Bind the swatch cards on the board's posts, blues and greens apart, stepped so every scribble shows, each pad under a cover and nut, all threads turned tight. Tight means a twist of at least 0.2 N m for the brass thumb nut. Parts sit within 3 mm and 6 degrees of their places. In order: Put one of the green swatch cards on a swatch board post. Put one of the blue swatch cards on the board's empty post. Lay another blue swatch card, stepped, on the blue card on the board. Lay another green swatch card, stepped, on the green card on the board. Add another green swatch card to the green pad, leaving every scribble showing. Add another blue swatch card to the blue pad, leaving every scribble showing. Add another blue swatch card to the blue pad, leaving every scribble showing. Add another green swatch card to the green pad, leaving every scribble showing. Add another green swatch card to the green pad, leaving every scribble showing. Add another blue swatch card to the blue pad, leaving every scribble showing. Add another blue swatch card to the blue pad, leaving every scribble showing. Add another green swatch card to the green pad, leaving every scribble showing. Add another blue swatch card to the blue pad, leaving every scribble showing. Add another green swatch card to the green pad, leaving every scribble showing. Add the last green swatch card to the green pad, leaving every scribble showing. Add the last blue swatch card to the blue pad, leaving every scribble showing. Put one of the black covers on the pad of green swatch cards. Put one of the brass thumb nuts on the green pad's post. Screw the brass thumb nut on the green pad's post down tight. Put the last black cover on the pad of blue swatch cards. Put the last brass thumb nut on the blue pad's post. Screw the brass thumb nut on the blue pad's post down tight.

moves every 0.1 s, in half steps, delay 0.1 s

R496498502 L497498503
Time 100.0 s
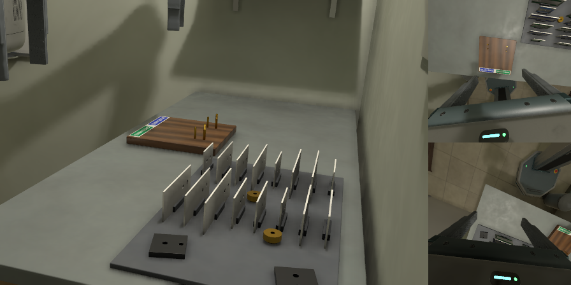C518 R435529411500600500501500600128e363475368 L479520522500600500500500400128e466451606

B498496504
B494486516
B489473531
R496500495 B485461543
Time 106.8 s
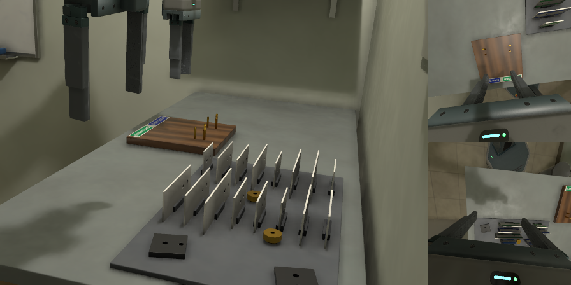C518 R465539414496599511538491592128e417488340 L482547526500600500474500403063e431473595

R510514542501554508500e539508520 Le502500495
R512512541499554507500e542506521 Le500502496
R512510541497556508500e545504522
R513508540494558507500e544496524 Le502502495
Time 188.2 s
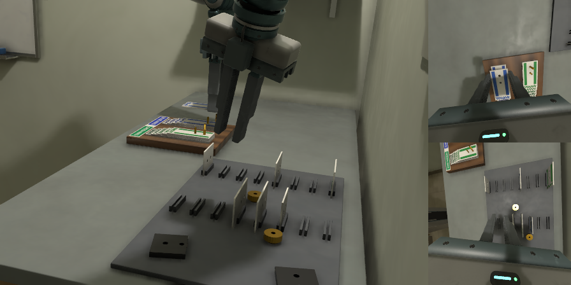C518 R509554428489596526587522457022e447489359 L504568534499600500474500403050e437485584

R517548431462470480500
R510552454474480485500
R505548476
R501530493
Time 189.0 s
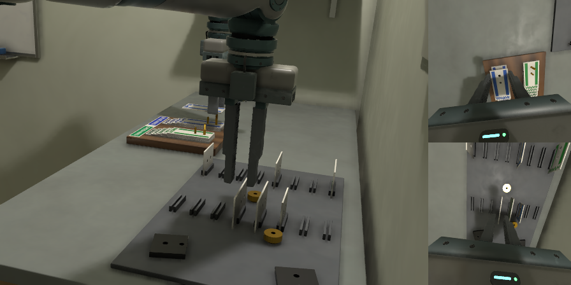C518 R513567415500600500596500472022e448491360 L504569534500600500474500403050e437486584

R496510502 L497504499499500498500
R497522503 L499508498
R497530503 L500512500
R496530502 L498514501
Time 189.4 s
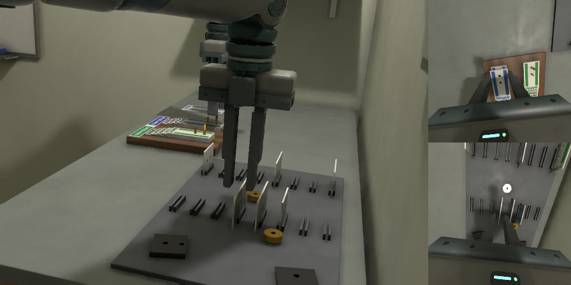C518 R513569415500600500596500472022e448492360 L505570534500600500474500403050e437486584

R496528502 L496520502
R496524502 L496524502
R496516502 L496528502
L496528502
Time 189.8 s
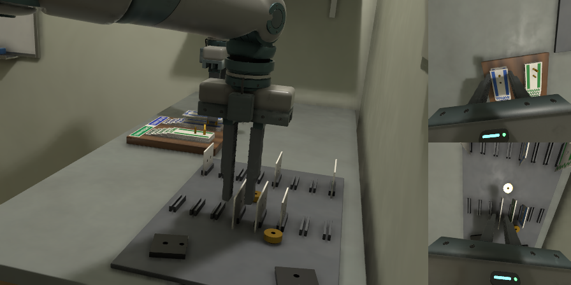C518 R513574415500600500596500472022e448493360 L505574534500600500474500403050e437488584

hold
R498496501499498498478 L498506501500500500513
hold
hold
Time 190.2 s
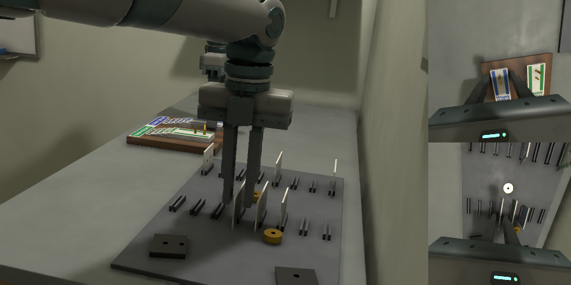C518 R513575415500600500596500473005e448494360 L505577534500600500474500403063e437491584

R496496502500500500500 L496498500
R496494502 L496494500
R499474503 L496476502
R497450503e506480504 L497450497499498498500
R495420513505504502500 L495424478493494494500
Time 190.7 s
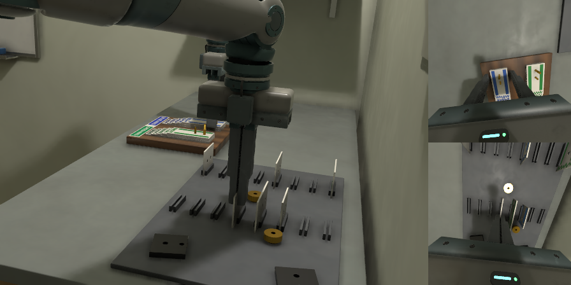C518 R513574415500600500596500473001e448494360 L505576534500600500474500403063e437490584

R487404525511510506500 L494408452485488491500
R482414552524520514500 L494406417474480485500e492454512
R476434579535528519500 L495408391465472481500
R472454595542534525500 L496410373460468478500
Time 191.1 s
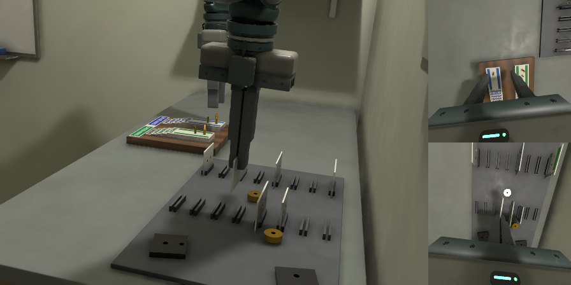C518 R512560419497600507595505468001e448489360 L504562526505600493480494402063e436482586

R471464603545536528500 L494410369457468477500
R470468605547536527500 L494406369457468477500
R471470607547538527500 L493406372457468477500
R472468604546538525500e496512495 L493412381460470478500
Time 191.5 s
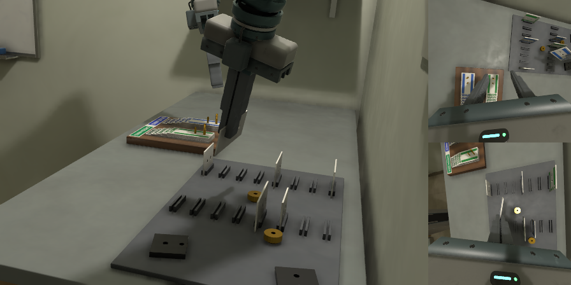C518 R507553436486593534583530453001e449490361 L504546504523593472497472404063e435476588

R474468604549538526500 L495424395465474481500
R476466603548538525500 L500456421475482487500
R478466602548538525500 L505482447483490492500
R479468595544536524500 L506498473
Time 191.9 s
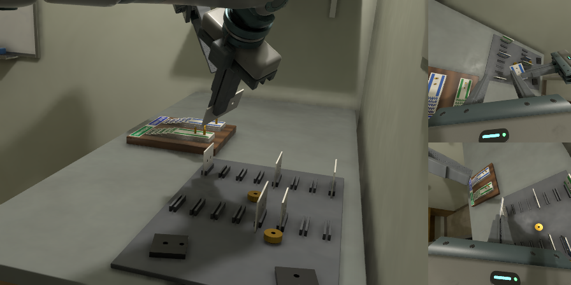C518 R503548455484576562565556448001e447493359 L504533484539582458508452413063e435472586

R481470585541532523500
R484476568532526518500 L497500499
R489480549525518511500
R493488527513510505500
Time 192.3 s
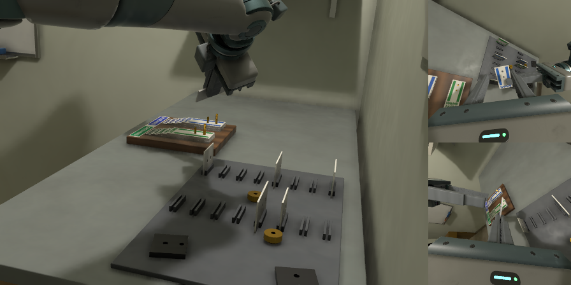C518 R500543470489557582545576453001e445497357 L505533481540580456509449414063e435473584

R494494511
R497496503503502501500
hold
hold
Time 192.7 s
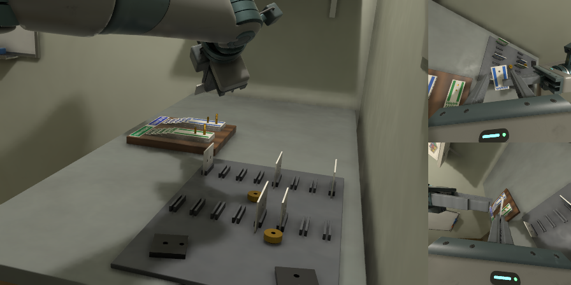C518 R500541473491551585541580456001e444498357 L505533481540580456509449415063e435473584

L503506497
L509516491499498498500
L514522487
L514522487
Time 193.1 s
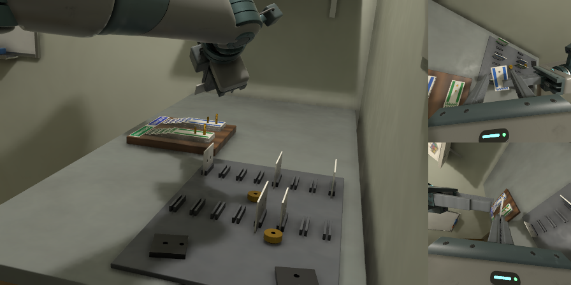C518 R499541474491551586541580456001e444498357 L506534480541580456509449415063e436474583

L510520489
R496498502 L507518490
L503512497
L499504498500500500482
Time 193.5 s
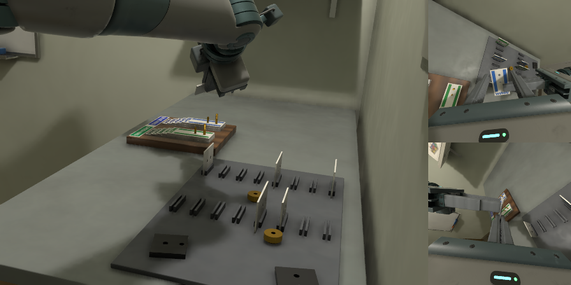C518 R500541473491551586541580456001e444498357 L508539478541580456509449415063e437477580

hold
hold
hold
R496498502499500498521
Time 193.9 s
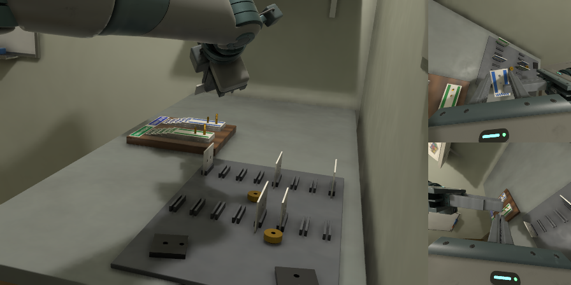C518 R500541473491551586541580456001e444498357 L509539477541580456509449415050e438478580

L496498502500500500494
hold
R496498502500500500500
R497496499 L498500505
R499486483 L495508524506506504500
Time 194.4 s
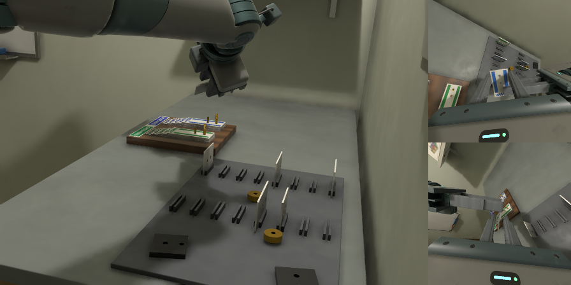C518 R499542473492551585541580456022e444498357 L509540477541580456509449415050e438478580

R503478462497498499500 L491520550514512507500
R509480437489492494500 L488536586525520513500
R515490421480484489500 L488548615532526518500
R522510411468474482500e513480510 L486556635538532522500
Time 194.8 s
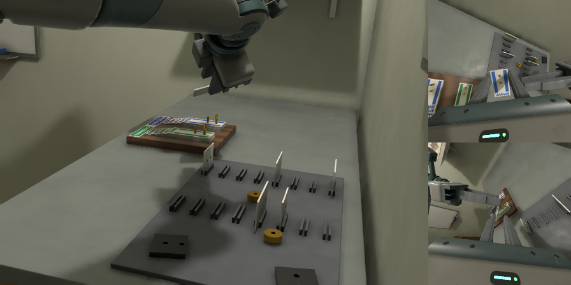C518 R501539466490554583544578454022e442496355 L508544487534586462504458409050e437478582

R526528412459466477500e527476521 L484560647542534525500
R530538410454462475500e535482530 L484562651544534524500
R530540410452462475500e535484530 L484562651544534524500
R532540409451462474500 L485558643543532523500
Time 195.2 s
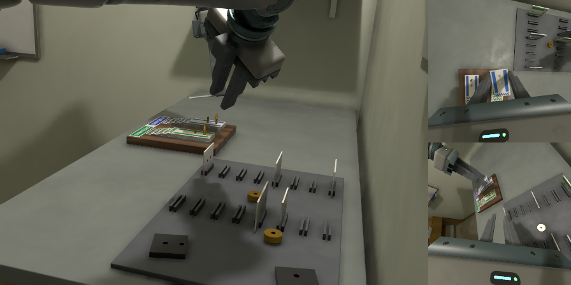C518 R506544450484574566563559449022e445493357 L506555513514597480489481402050e436480586

R534538408451462474500 L485556625538530520500
R535538408450462472500 L489554588528520514500
R535536408450462472500 L493548549516512506500
R537536407450462472500 L496532519
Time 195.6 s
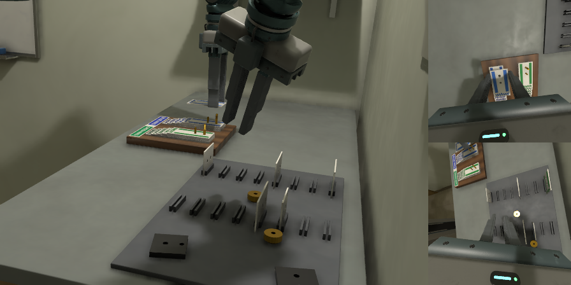C518 R512551433486591538582533452022e449491361 L504566533501600498475498403050e436483585

R537536407451462474500 L496514506
R534542415456466476500 L496502502500500500500
R529548428462470478500
R518552452474480485500
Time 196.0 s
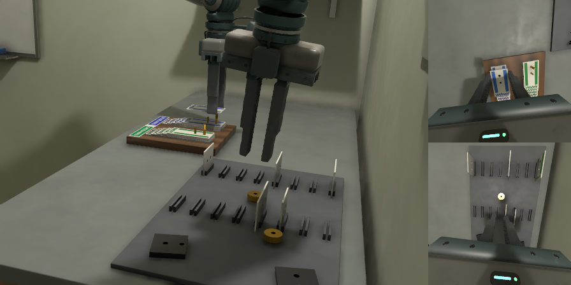C518 R519558417496599509594507466022e451490363 L504569534501600500473500404050e437485585

R509548476
R502532495494496496500
hold
R496502502 L496498502
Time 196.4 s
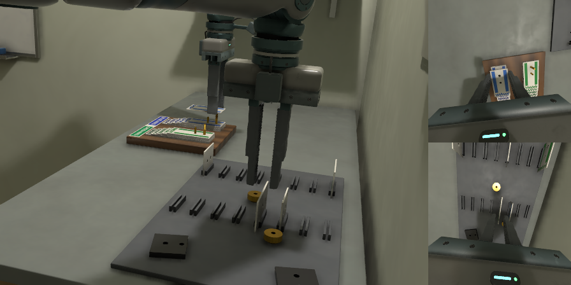C518 R521566412500600500596500472022e451492363 L504569534500600500473500404050e437485585

R496498502500500500500e507494506
hold
hold
hold
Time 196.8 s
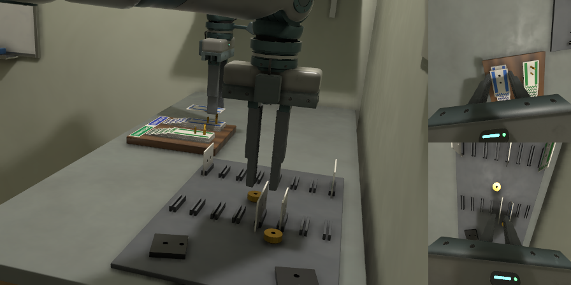C518 R521567412500600500596500473022e451491363 L504569534501600500473500404050e437485585

R496508502 L500502500
R496520502 L501508502500498500500
R496530502 L501512502
R498530501 L501512502
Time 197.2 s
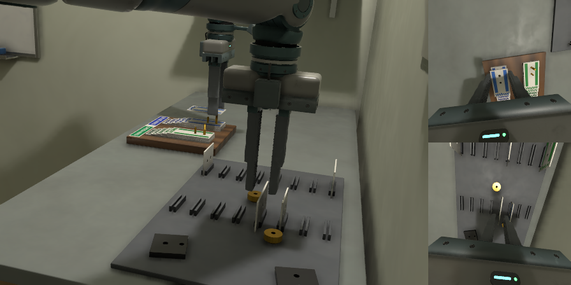C518 R521569413500600500596500472022e451492363 L505570534500600500474500403050e437486584

R498528501 L498516501
R498524501 L496522502
R496514500 L496526502
R496506502 L496526502
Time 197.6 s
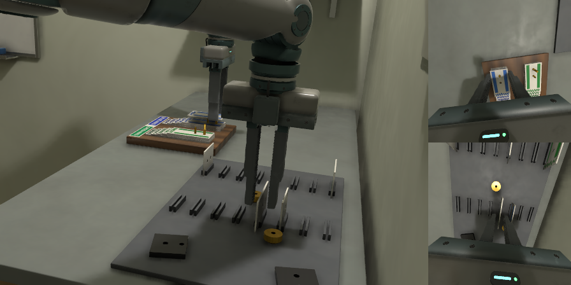C518 R521574413500600500596500473022e452494364 L505573534500600500474500403050e437488584

L496518502
R498498501500500500478 L496508502500500500513
hold
hold
